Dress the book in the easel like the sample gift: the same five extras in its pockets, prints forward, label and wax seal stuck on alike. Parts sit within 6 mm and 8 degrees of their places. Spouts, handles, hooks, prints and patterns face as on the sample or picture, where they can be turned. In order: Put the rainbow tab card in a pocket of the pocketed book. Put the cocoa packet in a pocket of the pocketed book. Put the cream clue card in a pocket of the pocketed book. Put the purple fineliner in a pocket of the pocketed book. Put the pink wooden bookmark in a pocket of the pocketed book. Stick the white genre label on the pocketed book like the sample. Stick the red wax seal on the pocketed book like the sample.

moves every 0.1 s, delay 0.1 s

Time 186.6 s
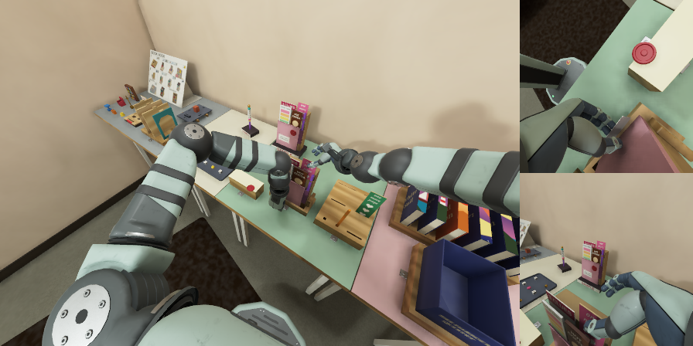C548 R543601354443575534547496588050t512508604i520570605m505571605r491534555e580528261 L520653351542569558541428556012t511477606i518452605m503452606r490455584e461564326

Lt501495500
Lt501494499r501502500
Lt501494499
Lt501496499r500502500
Lr500502500
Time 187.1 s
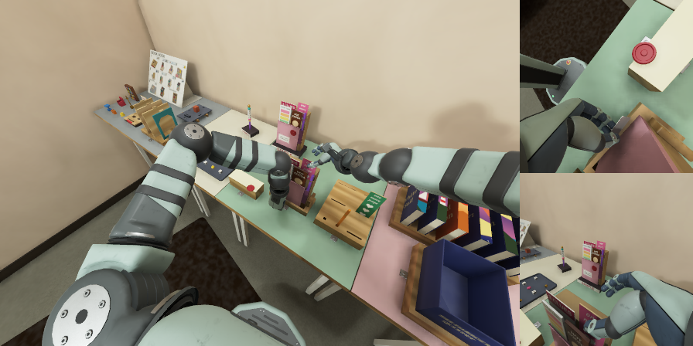C548 R543601354443575534547496588050t512508604i520570605m505571605r491534555e580528261 L520653351542569558541428556004t512469605i518452605m503452606r490458584e461564326

Lr500502500
hold
Lr500502500
Lt501492497i500504498m500504498
Lr501502500
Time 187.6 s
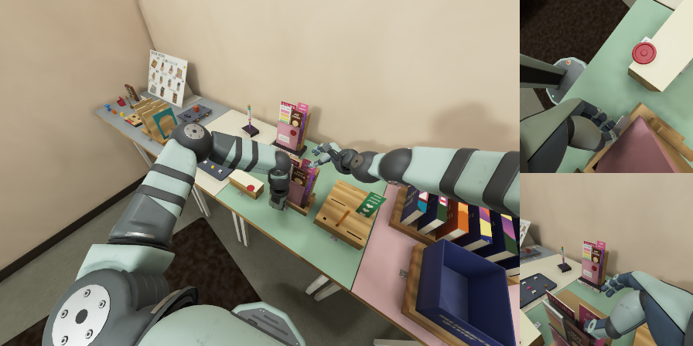C548 R543601354443575534547496588050t512508604i520570605m505571605r491534555e580528261 L520653351542569558541428556002t513467604i518452605m503452606r490461584e461564326

Li500504498m500504498
Lt502492497i499504498m500504498r501502500
hold
Lt502492497r501502500
Lt501492497
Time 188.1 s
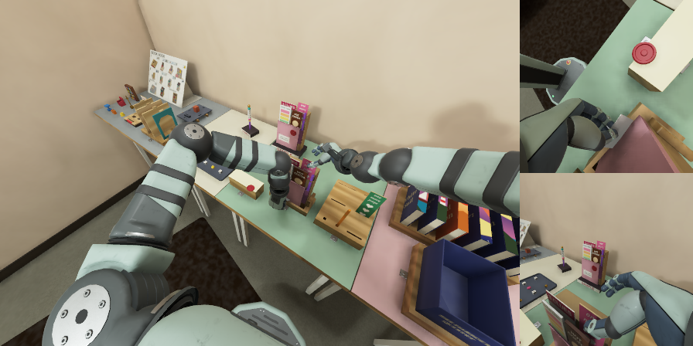C548 R543601354443575534547496588050t512508604i520570605m505571605r491534555e580528261 L520653351542569558541428556000t513464603i518454604m503455604r491464584e461564326

Lt501491497r501502500
hold
hold
Lt501493497r499498503
Lt501491496
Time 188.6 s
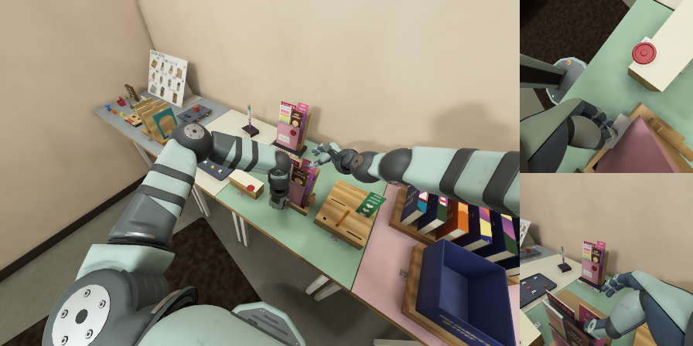C548 R543601354443575534547496588050t512508604i520570605m505571605r491534555e580528261 L520653351542569558541428556000t513463603i517453604m503455604r492466584e461564326

Lt502490496r499497503
Lr499497502
Lr500497502
Lr500497502
Lr500497502
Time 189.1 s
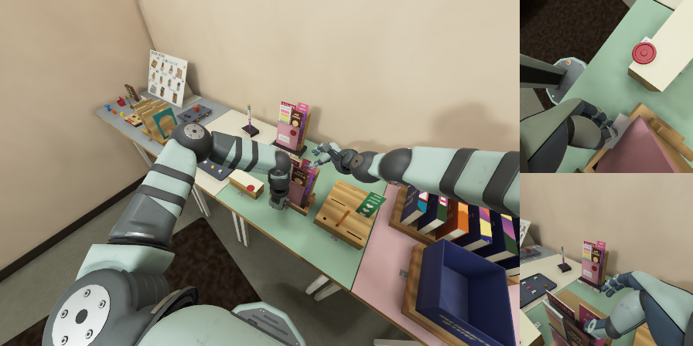C548 R543601354443575534547496588050t512508604i520570605m505571605r491534555e580528261 L520653351542569558541428556000t514462603i517453604m503455604r491461588e461564326

Lr500497502
Lr500497502
hold
hold
Lt501495498r500497502
Lt501493497r500497502
